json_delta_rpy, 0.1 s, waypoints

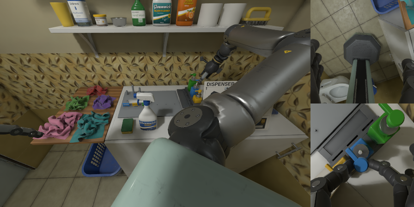R 132 -810 1034, 34 -8 -94, -14 -99 3, 19, tips 0 -21 145, 23 79 144, 0 16 146, -23 80 144. L 485 29 1132, 0 0 -100, 0 -100 0, 126, tips 0 76 145, 23 -74 147, 0 -74 147, -23 -74 147. Base. Head -61 42. Camera 93 -76 1409, 36 -64 -68, -87 -49 0

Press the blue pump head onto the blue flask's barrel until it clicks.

{"right": {"position": {"x": 6.6, "y": -0.4, "z": -1.7}, "rotation": {"roll": 0.2, "pitch": 0.2, "yaw": 0.0}, "grip": 0.03, "thumb": {"thumb_x": 0.0, "thumb_y": 5.3, "thumb_z": -1.4}, "index": {"index_x": 0.0, "index_y": 0.1, "index_z": -0.1}, "middle": {"middle_x": 0.0, "middle_y": -7.8, "middle_z": -2.2}, "ring": {"ring_x": 0.0, "ring_y": 0.2, "ring_z": -0.1}}, "left": {"position": {"x": 0.0, "y": 0.2, "z": 0.1}, "rotation": {"roll": -0.1, "pitch": -0.1, "yaw": 0.0}}, "head": {"pan": 0.5, "tilt": -0.2}}
